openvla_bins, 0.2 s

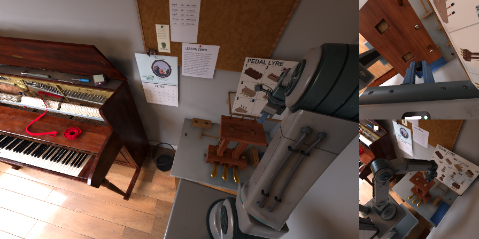R 406 2 633, 0 65 76, 68 -55 48, 15. Base. Camera 920, 0 -65 -76

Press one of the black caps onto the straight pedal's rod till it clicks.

104 108 138 128 128 128 1 128 128 128
